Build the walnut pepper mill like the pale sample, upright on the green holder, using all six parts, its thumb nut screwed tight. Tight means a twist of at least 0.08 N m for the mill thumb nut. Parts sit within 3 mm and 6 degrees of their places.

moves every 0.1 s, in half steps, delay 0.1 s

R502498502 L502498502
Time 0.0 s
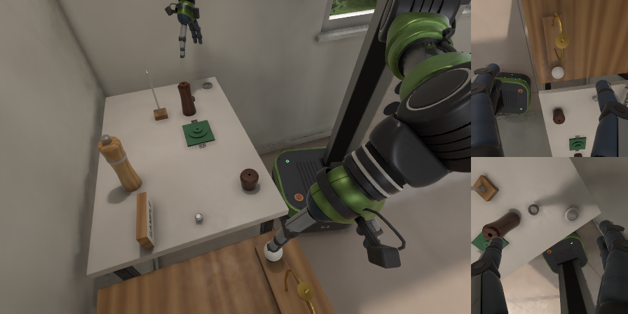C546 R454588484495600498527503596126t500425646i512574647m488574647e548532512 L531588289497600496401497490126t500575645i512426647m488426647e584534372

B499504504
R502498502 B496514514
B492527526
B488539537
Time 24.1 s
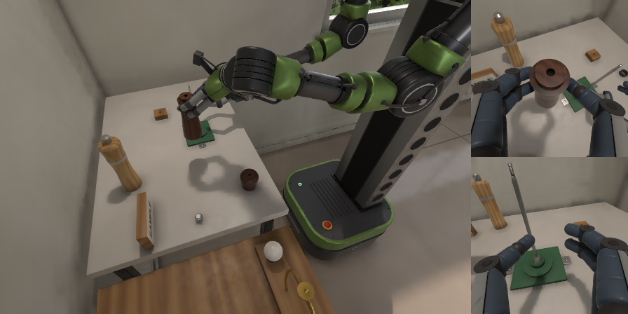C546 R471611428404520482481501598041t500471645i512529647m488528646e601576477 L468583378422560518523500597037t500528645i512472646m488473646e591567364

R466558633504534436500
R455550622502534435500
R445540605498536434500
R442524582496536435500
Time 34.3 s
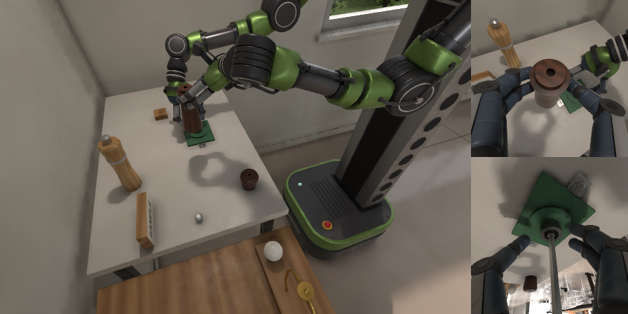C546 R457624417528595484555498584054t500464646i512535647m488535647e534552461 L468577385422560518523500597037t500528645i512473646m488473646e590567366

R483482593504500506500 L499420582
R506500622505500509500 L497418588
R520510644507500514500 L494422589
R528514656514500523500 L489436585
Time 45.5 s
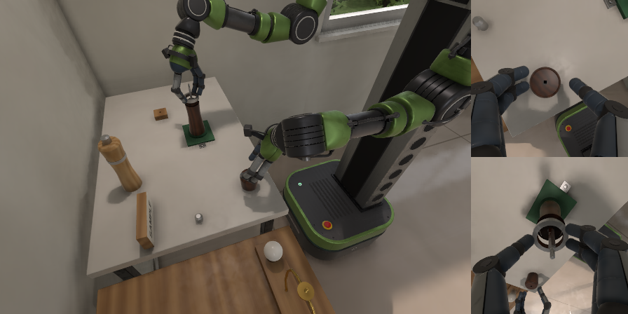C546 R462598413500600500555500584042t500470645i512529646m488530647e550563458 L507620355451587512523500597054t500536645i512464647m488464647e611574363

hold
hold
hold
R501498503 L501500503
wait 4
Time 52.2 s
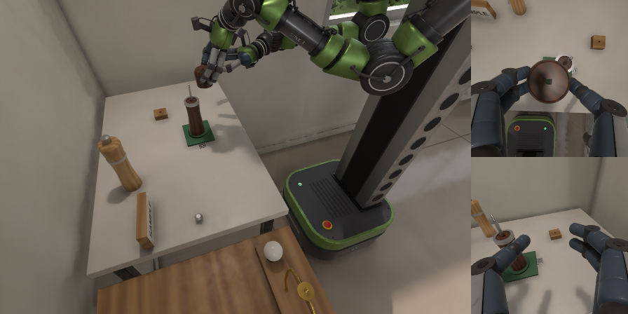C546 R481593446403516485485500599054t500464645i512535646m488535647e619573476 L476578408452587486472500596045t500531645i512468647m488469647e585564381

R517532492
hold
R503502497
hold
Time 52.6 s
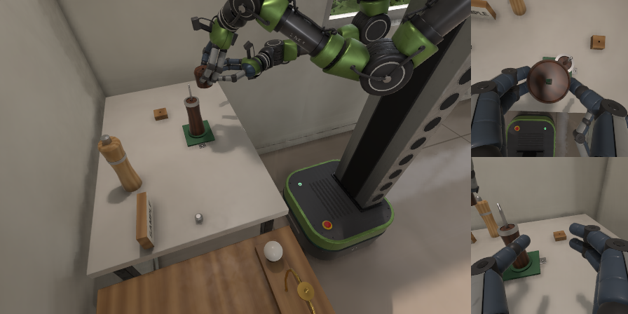C546 R483597445402509482482500598054t500464645i512535646m488535647e619573476 L476578408452587486472500596045t500531645i512468647m488469647e585564381

hold
hold
hold
L503498497
R503498497
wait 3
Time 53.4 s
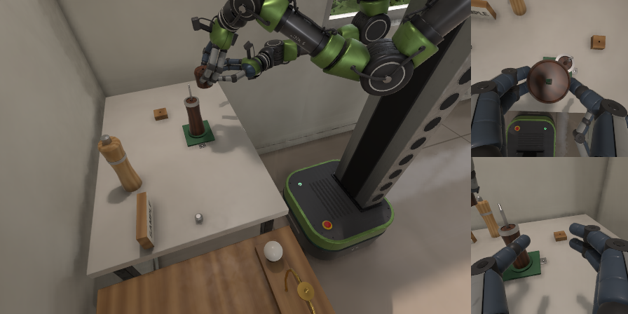C546 R483597445402509482482500598054t500464645i512535646m488535647e619573476 L476578408452587486472500596045t500531645i512468647m488469647e585564381

hold
L485498509500498500500
L466498518
L447498527499498502500
R500498500 L437498529
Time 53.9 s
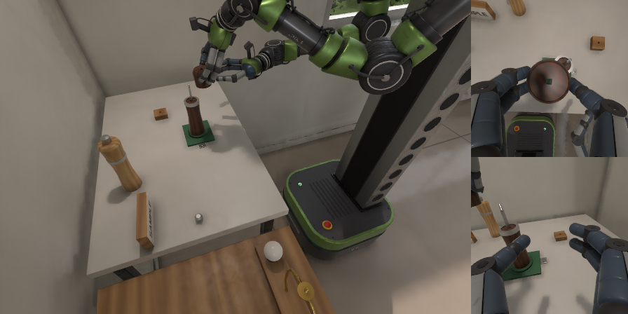C546 R483597445402509482482500598054t500464645i512535646m488535647e619573476 L474578409453587486471500596045t500531645i512468647m488469647e583563382

L442504527
L454506521
L475506513
hold
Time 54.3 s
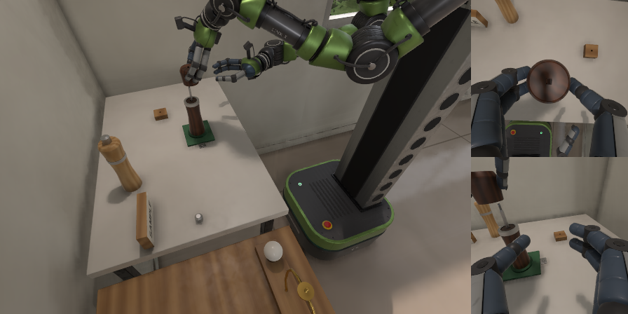C546 R483597445402509482482500598054t500464645i512535646m488535647e619573476 L464579414452587485471500596045t500531645i512468647m488469647e576557385

hold
hold
hold
L501500498
hold
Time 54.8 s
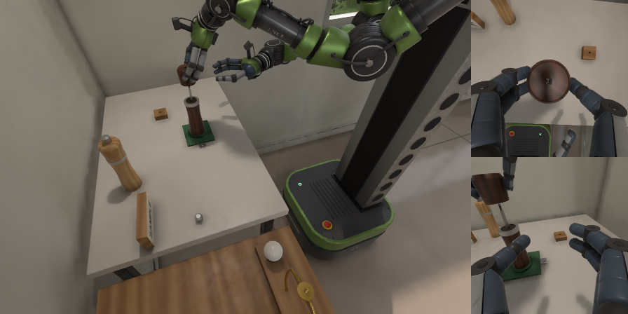C546 R483597445402509482482500598054t500464645i512535646m488535647e619573476 L463580415452586485471500596045t500531645i512468647m488469647e575557385

L503504499
L503508499
L504512500
L503512499
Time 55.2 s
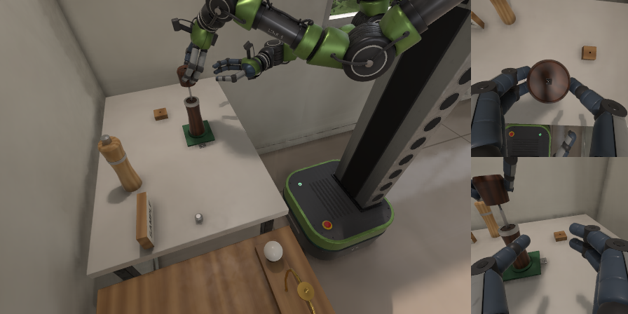C546 R483597445402509482482500598054t500464645i512535646m488535647e619573476 L462580415452586485471500596045t500531645i512468647m488469647e575557385

L503512499
L503512499
L503512499
L503512499
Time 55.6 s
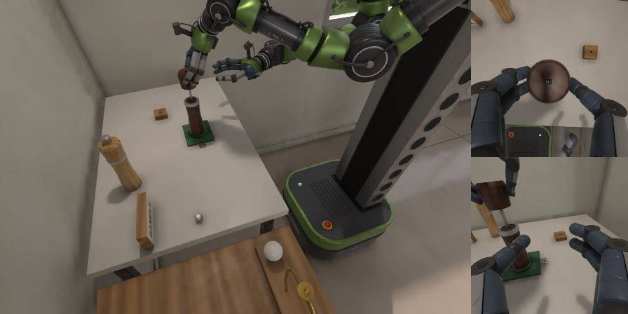C546 R483597445402509482482500598054t500464645i512535646m488535647e619573476 L462583415452586485471500596045t500531645i512468647m488469647e575557385

L503512499
L503512499
L503512499
L503512499
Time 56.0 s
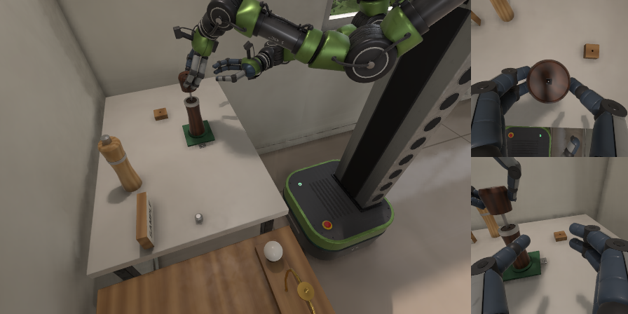C546 R483597445402509482482500598054t500464645i512535646m488535647e619573476 L462585415452586485471500596045t500531645i512468647m488469647e576557385

L503514499
L503514499
L503514499
L503512499
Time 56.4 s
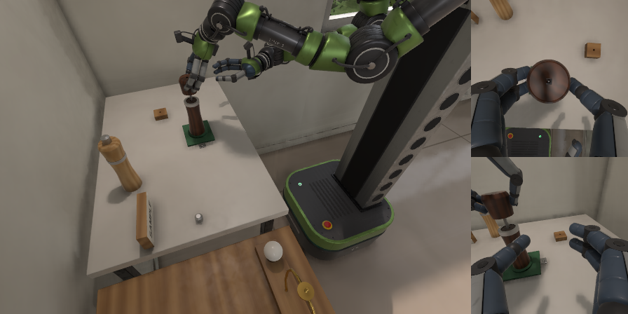C546 R483597445402509482482500598054t500464645i512535646m488535647e619573476 L462588415452586485471500596045t500531645i512468647m488469647e576558385

L503510499
L503510499
L503512499
L503512499
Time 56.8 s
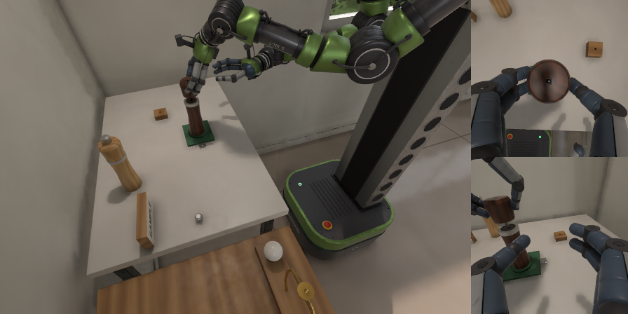C546 R483597445402509482482500598054t500464645i512535646m488535647e619573476 L462590415452586485471500596045t500531645i512468647m488469647e577558385

L503512499
L503512499
L503512499
L503512499
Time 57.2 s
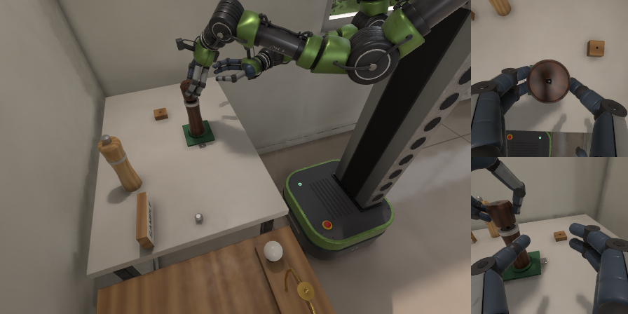C546 R483597445402509482482500598054t500464645i512535646m488535647e619573476 L462592415452586485471500596045t500531645i512468647m488469647e577558384

L503512499
L503512499
hold
hold
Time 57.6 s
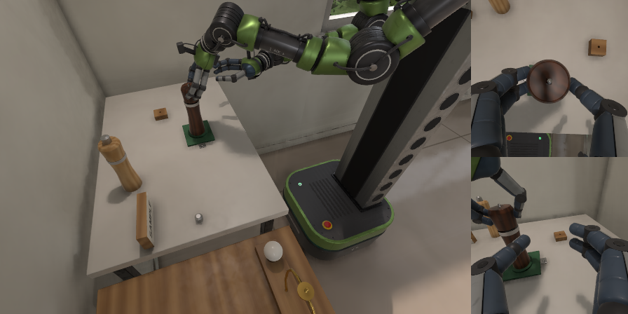C546 R483597445402509482482500598054t500464645i512535646m488535647e619573476 L462595415452586485471500596045t500531645i512468647m488469647e577559384

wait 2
Rt500497500i500503500m500503500 Lt500494499i500506499m500505499
L503498499t500501500i500501500m500501500
Lt500501500i500498500m500498500
Rm500501500 Lt500502500i500497500m500497500
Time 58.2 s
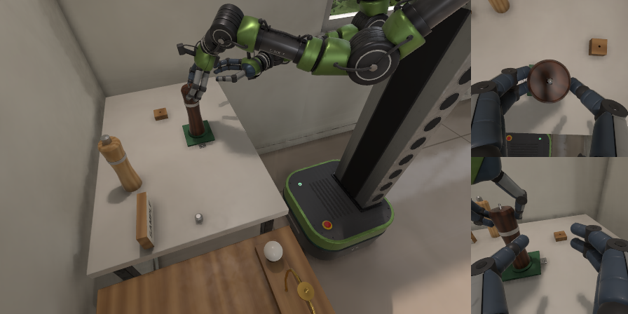C546 R483597445402509482482500598058t500462645i512537646m488537647e619573476 L462595415452586485471500596047t500533645i512468647m488469647e577559384

Lt500503500i500496500m500496500
Lt500506500i500495500m500495500
Li500497500
Lt500503500
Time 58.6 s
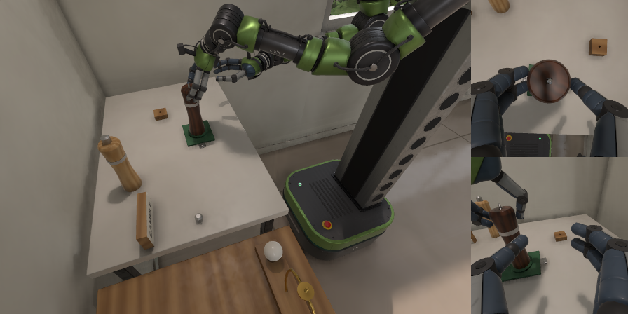C546 R483597445402509482482500598059t500462645i512537646m488537647e619573476 L462595415452586485471500596057t500538645i512463647m488464647e577559384

hold
hold
R509498493 L508490501
R522498484 L516476503
R538500468 L527458503
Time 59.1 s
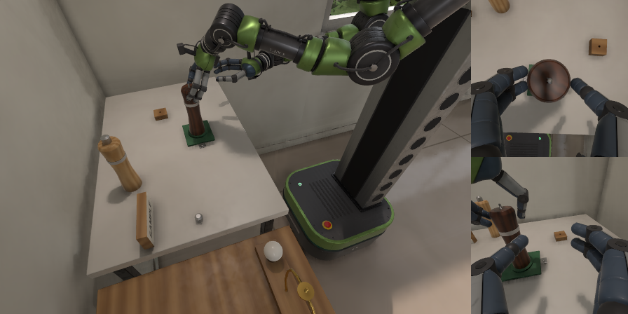C546 R483597445402509482482500598059t500462645i512537646m488537647e619573477 L463595415452586486471500596058t500538645i512463647m488463647e578559384

R551500453 L539444500
R550504441 L549444487
R533506434 L557458464
R503508429 L561486431500498500500
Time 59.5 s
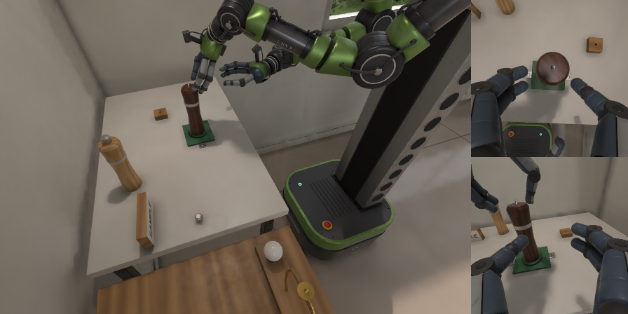C546 R491597437402509482482500598059t500462645i512537646m488537647e624571481 L469586414451586486471500596058t500538645i512463647m488463647e581561384

R470506424 L564514399
R448500425500498500500 L557538374502494496500
R442496429 L542556363501488492500
R443492440 L520568360503478488500
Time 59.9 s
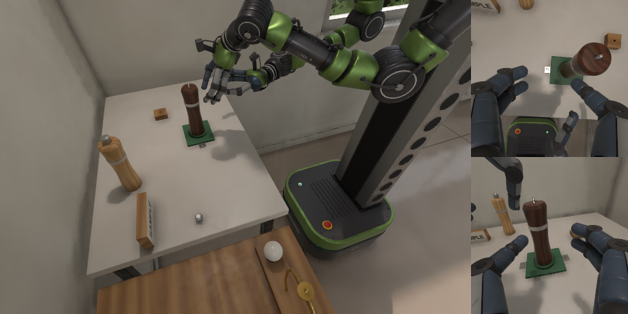C546 R484598424402509482482500598059t500462645i512537646m488537647e614574483 L479590395453587485468499595058t500538645i512463647m488463647e593568376

R450490450 L496576363505470485500
R462490466 L480580367507464483500
R478494480 L470580369510462482500
L469578366510464482500
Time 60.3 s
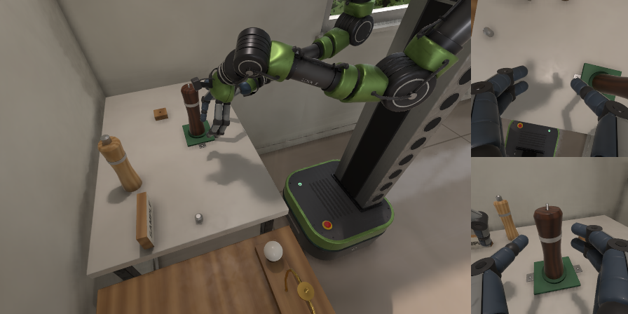C546 R478597417402509482482500598059t500462645i512537646m488537647e606575481 L478602375463591481454500589058t500538645i512463647m488463647e592568371

L472576364509466484500
L479570362508468486500
L486564367507472490500
L490554378506476492500
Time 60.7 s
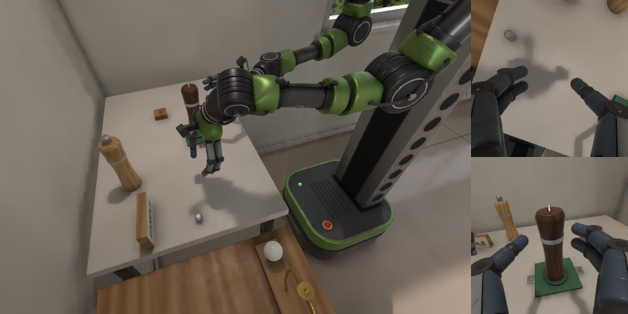C546 R477597416402509482482500598059t500462645i512537646m488537647e605575480 L473616350477595481436500577058t500538645i512463647m488463647e583563362

L495546391505482493500
L498538405504484495500
L499532417504488495500
L499522436503490497500
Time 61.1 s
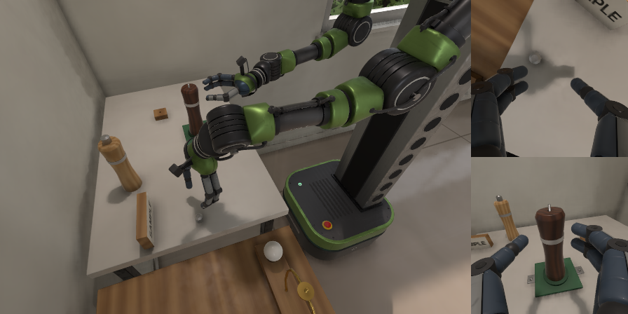C546 R477597416402509482482500598059t500462645i512537646m488537647e605575480 L472623334482597482429500571058t500538645i512463647m488463647e578559357

L501512463
hold
hold
hold
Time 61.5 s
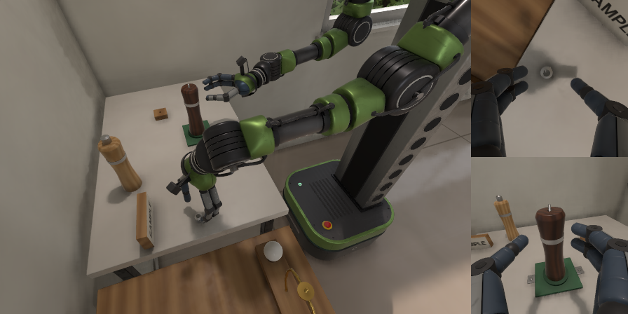C546 R477597416402509482482500598059t500462645i512537646m488537647e605575480 L472626328484597482427500568058t500538645i512463647m488463647e575556353

hold
hold
hold
R501500503 L501498503
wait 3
R486500498 L502508495t500496500i500504500m500504500
R467502495 L500518489t500488500i500512500m500512500
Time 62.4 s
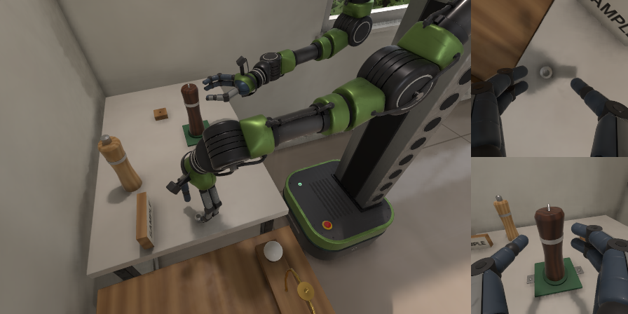C546 R477597417402509482482500598059t500462645i512537646m488537647e605575480 L472626328483597482427500568058t500538645i512463647m488463647e575556353

R449502491 L500532489t500488500i500512500m500512500
R441504490 L501540494t500488500i500512500m500512500
R443504490 L503542497t500497499i500503499m500503499
R453504493 L503534499t500498500i500503500m500503500
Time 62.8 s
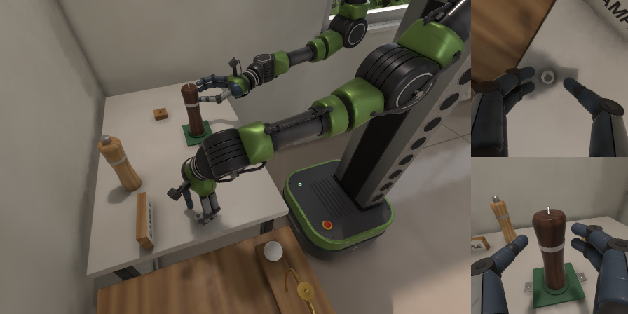C546 R470598415402509482482500598059t500462645i512537646m488537647e599576477 L472630327484597482427500568035t500526645i512474647m488474647e574555352

R471502496 L504522502t500497499i500503499m500503499
Lt500492498i500507498m500507498
Lt500499500i500501500m500501500
R500498500 Lt500497500i500503500m500504500
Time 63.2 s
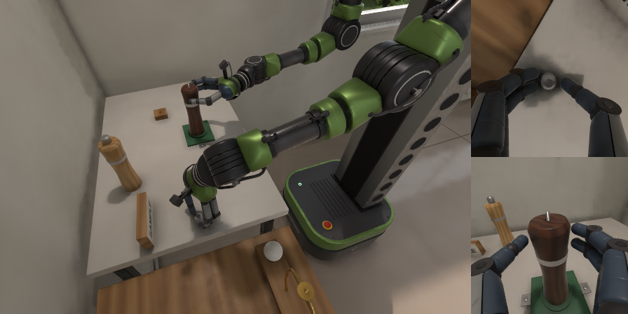C546 R463598414402509482482500598059t500462645i512537646m488537647e593576475 L472635327484597482427500568023t500520644i512480646m488479645e572553351

Lt500493498i500506499m500506499
Lt500489496i500509497m500508498
L502500501t500503502i500498501m500498502
Lt500508503i500495502m500494503
